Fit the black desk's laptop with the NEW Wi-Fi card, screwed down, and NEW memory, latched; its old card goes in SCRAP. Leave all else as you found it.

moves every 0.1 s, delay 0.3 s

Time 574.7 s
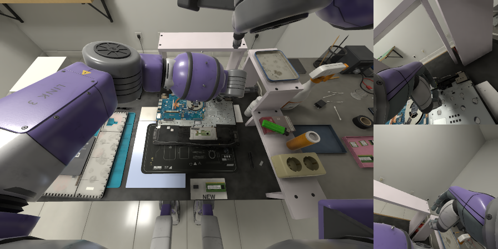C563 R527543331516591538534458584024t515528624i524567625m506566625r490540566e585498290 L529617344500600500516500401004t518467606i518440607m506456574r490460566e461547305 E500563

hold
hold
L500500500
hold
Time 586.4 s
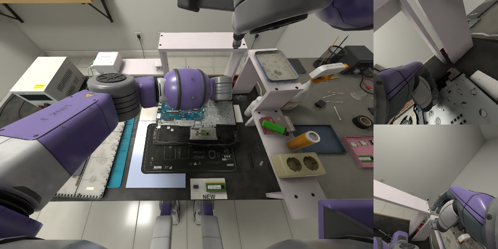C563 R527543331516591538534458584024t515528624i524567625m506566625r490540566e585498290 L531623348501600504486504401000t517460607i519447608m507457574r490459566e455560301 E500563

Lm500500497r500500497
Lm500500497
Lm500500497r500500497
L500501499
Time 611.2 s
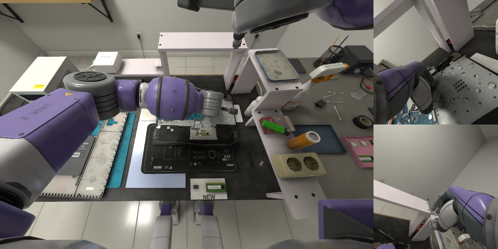C563 R527543331516591538534458584024t515528624i524567625m506566625r490540566e585498290 L520623335500600505491505401004t517467606i518439608m506457574r490460566e443559301 E500563

L499501495
L499501495
L499501496
L499501499
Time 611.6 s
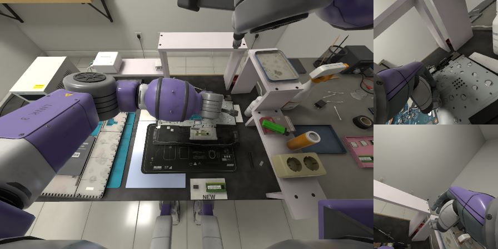C563 R527543331516591538534458584024t515528624i524567625m506566625r490540566e585498290 L520623334500600505491505401004t518467606i518438608m506457574r490460566e443560301 E500563

L499501501t500501500i499502500
hold
hold
hold
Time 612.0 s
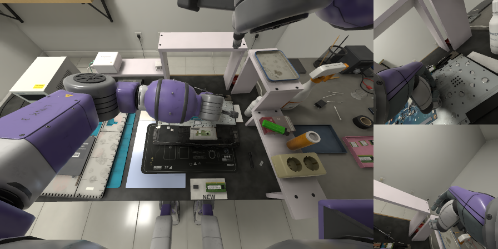C563 R527543331516591538534458584024t515528624i524567625m506566625r490540566e585498290 L520623332500600505490505401004t518467606i518438608m506457574r490460566e442560301 E500563

Lt500501501
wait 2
L497500503500501500500
L497499505500503500500
L497499505500505500500e494493503
L497500504500506500500
L497502503t500499500i499498500
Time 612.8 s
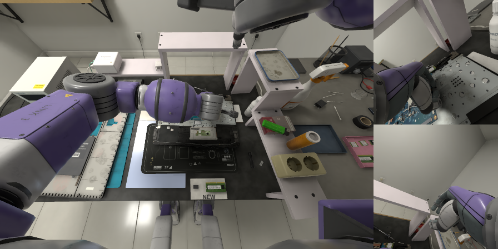C563 R527543331516591538534458584024t515528624i524567625m506566625r490540566e585498290 L520623332501600505490505401004t517467606i518439608m506457574r490460566e442560301 E500563

L498503503
Li499497501
Li499496502
hold
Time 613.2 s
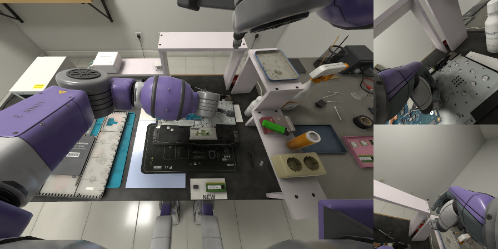C563 R527542331516591538534458584024t515528624i524567625m506566625r490540566e585498290 L519623334501600505482505402004t517468607i518442607m506457574r490460566e440558302 E500563

hold
Lt500495500i500503501
Li500504501
Li501504500
L498502501i501505500
L498502500
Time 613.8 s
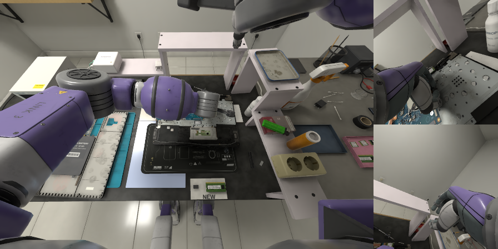C563 R527542331516591538534458584024t515528624i524567625m506566625r490540566e585498290 L519623334501600505482505402002t518466606i518440607m506456574r490460566e440558302 E500563

Lt499499500i500505500
Lt500498500
Lt500497500i500504500
Lt500501500i500501500
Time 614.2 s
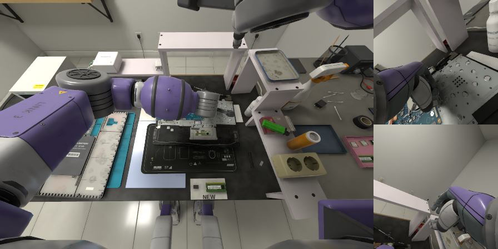C563 R527542331516591538534458584024t515528624i524567625m506566625r490540566e585498290 L519623334501600505482505402000t518462606i519445608m506457574r490460566e440558302 E500563

Lt500499499i500503499m500500499r500500499
Lt501498498i501504497m500500497r500500497
Li501504498
Lt501497498m500500497r500500497
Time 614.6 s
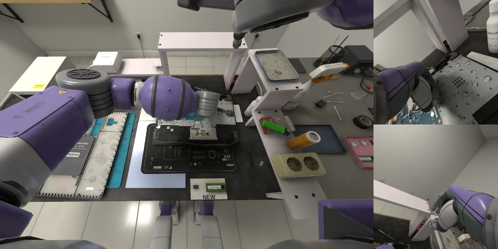C563 R527542331516591538534458584024t515528624i524567625m506566625r490540566e585498290 L519623334501600505482505402000t518461606i519446608m506457574r490460566e440558302 E500563

Lt500497499m500500497r500500497
Lm500500497r500500497
Lm500500497r500500497
hold
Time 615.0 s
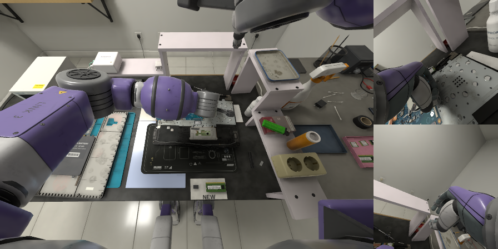C563 R527542331516591538534458584024t515528624i524567625m506566625r490540566e585498290 L519623334501600505482505402000t518461606i519446607m506456571r490460563e440558302 E500563

L499501500m500500497r500499498
L499498500
L499496500
L499495500m500499499r500499499
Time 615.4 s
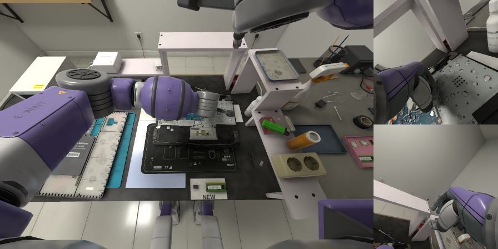C563 R527542331516591538534458584024t515528624i524567625m506566625r490540566e585498290 L519623334501600505482505402000t518461606i519446607m506456567r490460559e440558302 E500563

L499494501500501500500
L500492501500502500500i500501500m500499500
L498492503500507500500m500500502r500500501
L495494507500515500500r500500502
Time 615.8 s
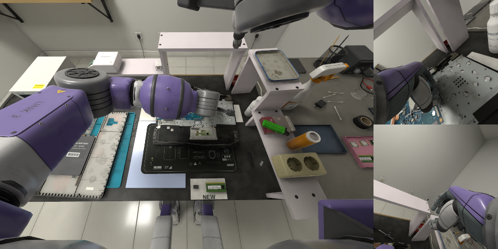C563 R527542331516591538534458584024t515528624i524567625m506566625r490540566e585498290 L519621334501600505483505402000t517461606i520448607m506456565r490458558e440557302 E500563

L493495509500519500500m500501502e480485502
L494497507500517499500m500500502r500501502e482487501
L496499505500511499500e489492500
L498500502500505500500
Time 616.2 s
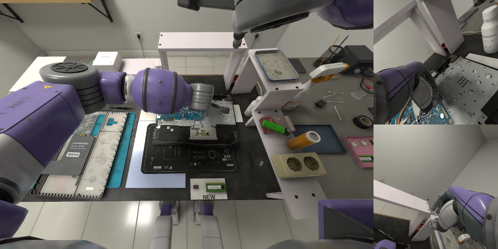C563 R527542331516591538534458584024t515528624i524567625m506566625r490540566e585498290 L517618336501600505467505406000t517461606i520448607m506456566r490458559e436554303 E500563

hold
hold
hold
hold
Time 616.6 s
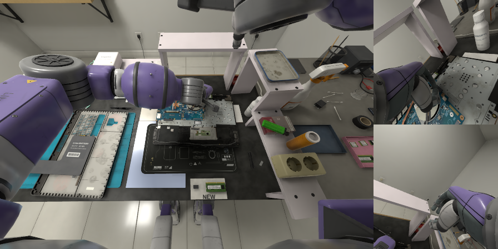C563 R527543331516591538534458584024t515528624i524567625m506566625r490540566e585498290 L516618338502600505454505411000t517461606i520448607m506456568r490459560e431551303 E500563

L500500507
L500501515499500500500
L499501525
L499500532499500501500
L499500535499500501500e513492505
L499501537499500500500e515492505
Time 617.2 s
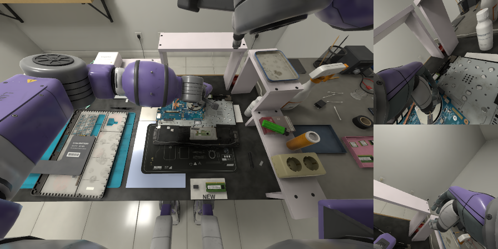C563 R527543331516591538534458584024t515528624i524567625m506566625r490540566e585498290 L516618341502600504454505411000t517461606i520448607m506456568r490459560e432550303 E500563

L499501536499500500500
L498501536499500501500
L499502531498500501500t501496497i500501500
L499504526498500501500m500500499r500499499
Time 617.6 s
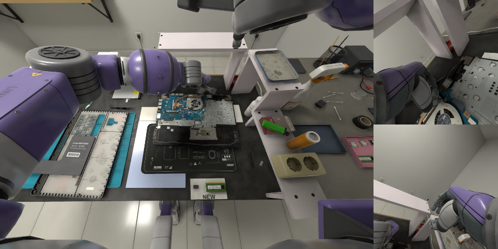C563 R527543331516591538534458584024t515528624i524567625m506566625r490540566e585498290 L516619356501600502454502411000t517461606i520448607m506456568r490459560e437548305 E500563

L500508517498500501500t501495497r500499498
L500511507498500501500i500502500m500500498
L500511502t501496497
L499509501t501497498i500501500
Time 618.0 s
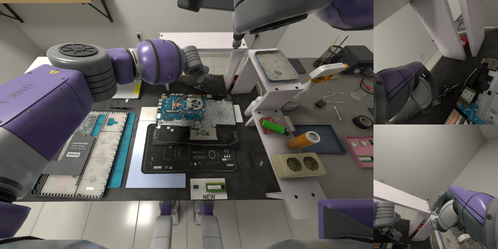C563 R527543331516591538534458584024t515528624i524567625m506566625r490540566e585498290 L515620368500600499454499411000t518461606i519448607m506456568r490459560e446548306 E500563

L500506500m500500501r500500501
L500504500t500497498
Lm500500502
hold
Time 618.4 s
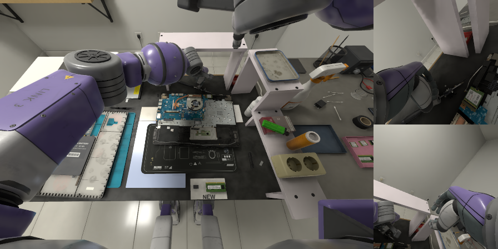C563 R527543331516591538534458584024t515528624i524567625m506566625r490540566e585498290 L515624372499600497454497411000t518461606i519447608m506456566r490458559e450550305 E500563

hold
Lt500499499
Lt501500500i500501500m500500499
Lt500501500i500499500
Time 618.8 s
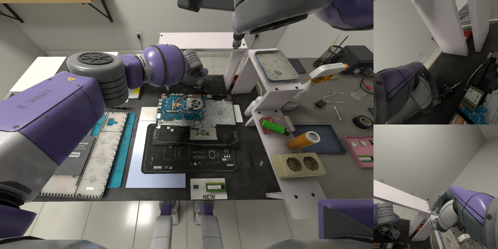C563 R527543331516591538534458584024t515528624i524567625m506566625r490540566e585498290 L515625372499600497454497411000t518461606i519447608m507456568r490458559e451551305 E500563

Lt500502500i500498500
Lt500503500i500497500
Lt500505500i499493500m500500502r500501502
Lt500505500i499493500m500501504r500501504
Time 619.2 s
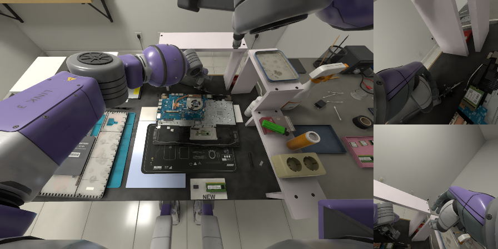C563 R527543331516591538534458584024t515528624i524567625m506566625r490540566e585498290 L515625372499600497454497411000t518461606i519447608m507456567r490458559e451551305 E500563

Lm500501505r500501505
Lm500500505
Lr500501502
Lr500500501
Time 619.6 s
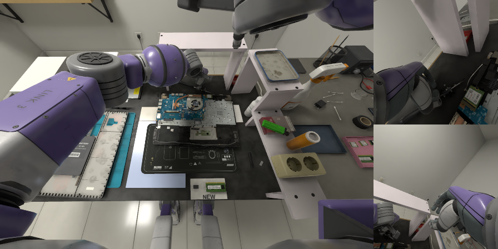C563 R527543331516591538534458584024t515528624i524567625m506566625r490540566e585498290 L515625372499600497454497411003t518466606i518441608m507456569r490459561e451551305 E500563

Lr500500501
hold
hold
hold
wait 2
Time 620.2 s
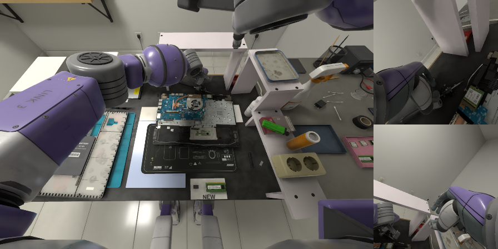C563 R527543331516591538534458584024t515528624i524567625m506566625r490540566e585498290 L515625372499600497454497411005t518468606i518438608m507456574r490460566e451551305 E500563

hold
L500498499t499506500i499494500
L500495498501500500500t499508502i499492500
L499490496503500499500t499507501
L497488492504500498500t500503500
L494486485506500497500t500501499e471491502
L490483479507500496500
L482479475508501495500
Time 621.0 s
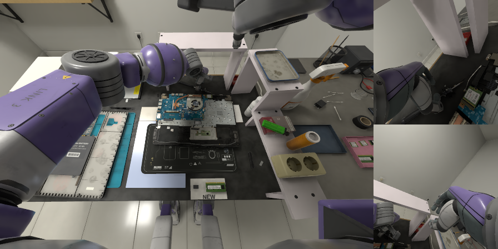C563 R527543331516591538534458584024t515528624i524567625m506566625r490540566e585498290 L515623371499600499454499411016t517475608i517431608m507456574r490460566e448550305 E500563

L475476473508502495500
L469473472508502495500
L464471471509503495500
L461470470509503495500e444492473
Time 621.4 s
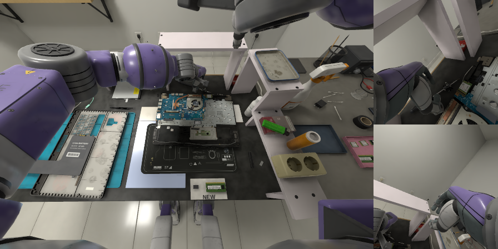C563 R527542331516591538534458584024t515528624i524567625m506566625r490540566e585498290 L510615363505599510454511412017t517476607i517431608m507456574r490460566e431546305 E500563

L462471470508503495500e448490469
L462471471508503495500e451491464
L463473473508503495500e455493460
L472480478506502496500e467493467
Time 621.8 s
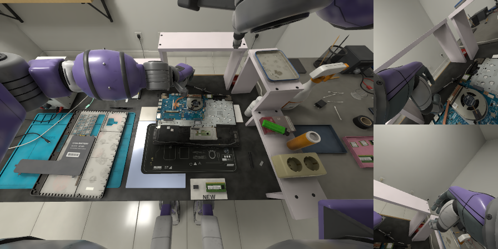C563 R527542331516591538534458584024t515528624i524567625m506566625r490540566e585498290 L496602351514596524452527416017t517476607i517431608m507456574r490460566e407544295 E500563

L481486485504502498500
L490493493
L497498499501500500500
hold
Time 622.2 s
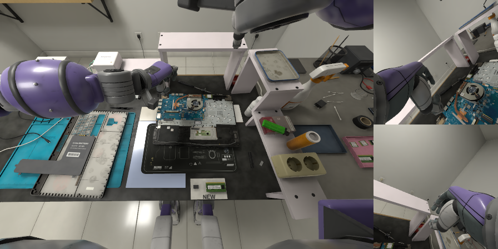C563 R527543331516591538534458584024t515528624i524567625m506566625r490540566e586498290 L481591340522591534452540422017t517476607i517431608m507456574r490460566e389541280 E500563

hold
L500500500
hold
B499500500
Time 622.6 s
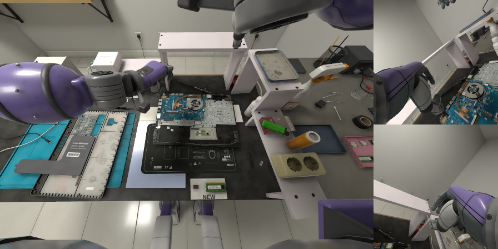C563 R527543331516591538534458584024t515528624i524567625m506566625r490540566e585498290 L478589338522591536452543423017t517476607i517431608m507456574r490460566e386540277 E500563

B493500500
B482500500
B468500501
R500498496501500500500 B457499501
B448499501
B441499501
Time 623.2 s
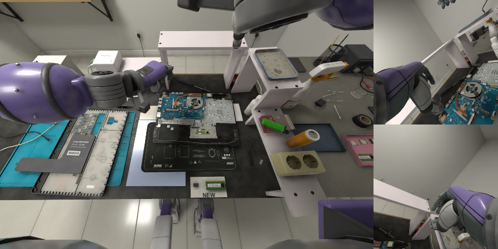C563 R527543331516591538534459584024t515528624i524567625m506566625r490540566e585498289 L478589338522591536452542423017t517476607i517431608m507456574r490460566e386540276 E500563

B438499502
B436499502
B440499502
B445499501
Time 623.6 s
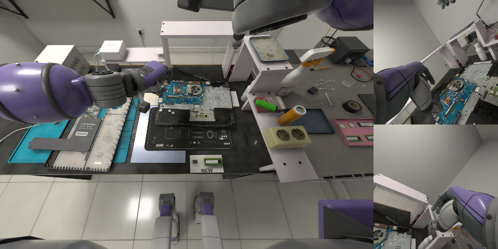C563 R527543331516591539534458584024t515528624i524567625m506566625r490540566e585498290 L478589338522591536452542423017t517476607i517431608m507456574r490460566e386540277 E500563

B452500501
B462500501
B473500501
B486500500
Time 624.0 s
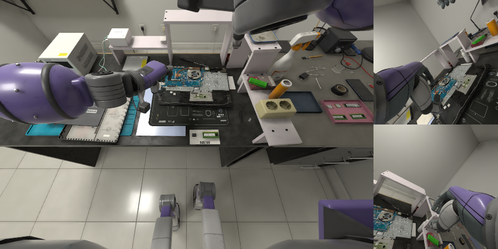C563 R527542332516591539534458584024t515528624i524567625m506566625r490540566e585498290 L478588338522590536452543423017t517476607i517431608m507456574r490460566e386540277 E500563

L500502503
hold
hold
hold
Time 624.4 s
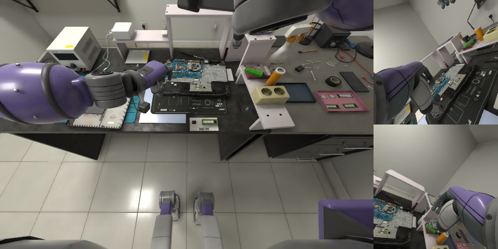C563 R527542332516591539534458584024t515528624i524567625m506566625r490540566e585498291 L478588339522590536452543423017t517476607i517431608m507456574r490460566e386540278 E500563

hold
hold
hold
L508503496498505502500t500503500i500498500
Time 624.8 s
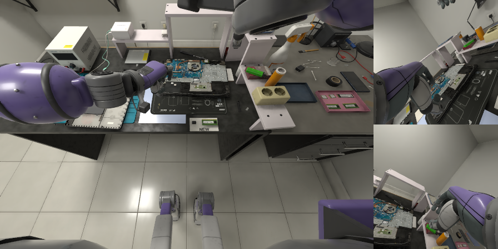C563 R527543331516591539534458584024t515528624i524567625m506566625r490540566e585498290 L478589338522591536452542423017t517476607i517431608m507456574r490460566e386540277 E500563

L518506492495512504500t499508500i499492499
L530510487492520506500t498513506i498487506
L539512482490526507500t498512510i498488509e525474532
L544513479489530508500t499508508
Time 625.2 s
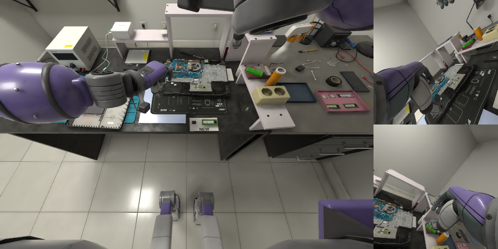C563 R527543331516591539534458584024t515528624i524567625m506566625r490540566e585498290 L480589338522591534449541424018t517476607i517430608m507456574r490460566e386540278 E500563

L542513481489529509500
L536511484491524507500t499501501i500499501
L527508487493518505500t500501500
L524507489494515504500e570439519
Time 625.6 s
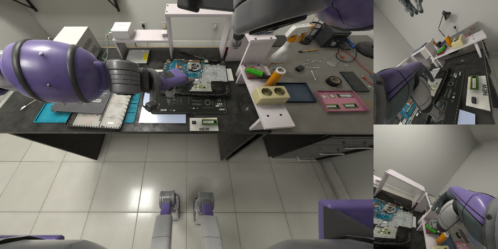C563 R527543331516591539534458584024t515528624i524567625m506566625r490540566e585498290 L493594331522596517425528440038t515489614i515416615m507456574r490460566e397530290 E500563

L523506492495514504500e588438512
L518506493495512504500e567465504
L516506491495512504500t500499500e542489502
L515507491495511504500e529502503
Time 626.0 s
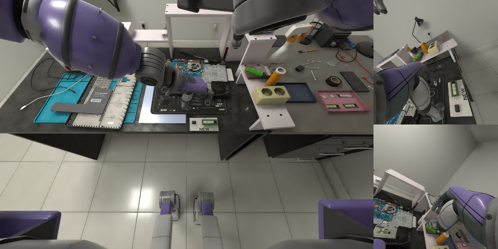C563 R527543331516591539534458584024t515528624i524567625m506566625r490540566e585498290 L509599322514599497406513469041t515492616i515415617m507456574r490460566e424507303 E500563

L516507491496510504500e527503502
L516508492496510503500e525506502
L514515493496509503500e521514504
L511523494497507502500e516522506
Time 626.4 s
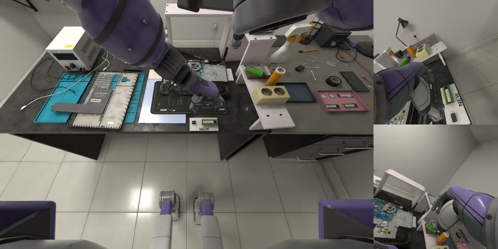C563 R527543331516591539534458584024t515528624i524567625m506566625r490540566e585498290 L516602319507599489401505486040t515491616i515415617m507456574r490460566e445499304 E500563

L506527497e506527507
L502528499500501500500e497528507
L500522500e496523505
Re500501500 L500515500e496516503
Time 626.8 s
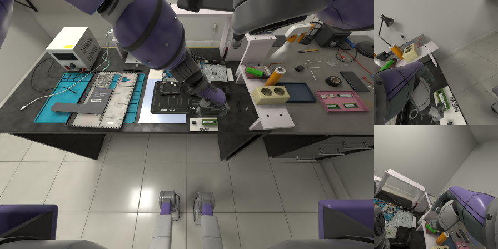C563 R527543332516591539534458584024t515528624i524567625m506566625r490540566e585498290 L521608316500599483400500499040t515491616i515415617m507456574r490460566e455505306 E500563

L500508500
hold
hold
hold
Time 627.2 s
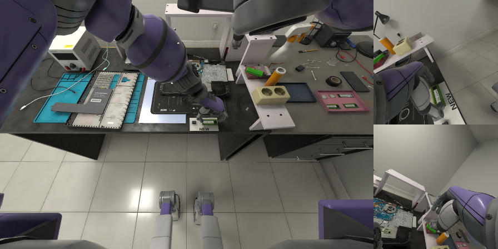C563 R527543331516591539534458584024t515528624i524567625m506566625r490540566e585498290 L522618315500598483400500500040t515491616i515415617m507456574r490460566e454514308 E500563

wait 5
L500500501
hold
hold
hold
L500502500
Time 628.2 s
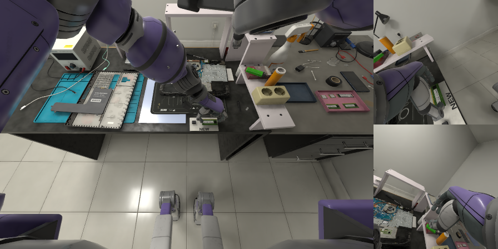C563 R527543331516591539534458584024t515528624i524567625m506566625r490540566e585498290 L522618316500599483400500500040t515491616i515415617m507456574r490460566e454515308 E500563

L500504500
L499506500e496507501
L499508500e495509501
L499507500e497508501
L500505500e498507501
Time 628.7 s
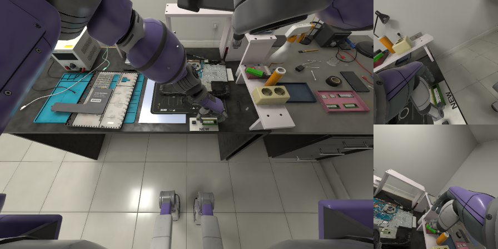C563 R527543331516591539534458584024t515528624i524567625m506566625r490540566e585498290 L522619316500599483400500500040t515491616i515415617m507456574r490460566e454516308 E500563

L500504500e499506501
L500502500e499505501
L500501500500501500500
hold
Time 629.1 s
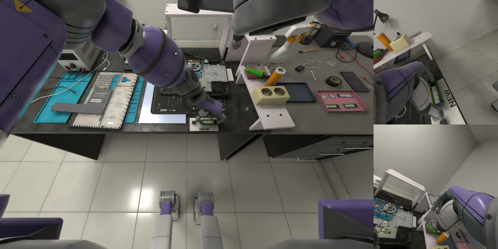C563 R527543331516591539534458584024t515528624i524567625m506566625r490540566e585498290 L521622316500599483400500500040t515491616i515415617m507456574r490460566e452520309 E500563

Li500501500
Lt499501500
hold
hold
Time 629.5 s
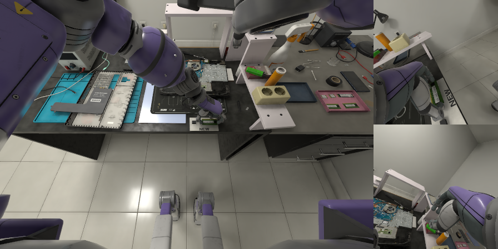C563 R527542331516591539534458584024t515528624i524567625m506566625r490540566e585498290 L521622316500599483400500501040t515491616i515415617m507456574r490460566e452520309 E500563

hold
Lt501494493
L500501499
Lt500496500i500504500
Lt500497504i501508499m500500499r500500498
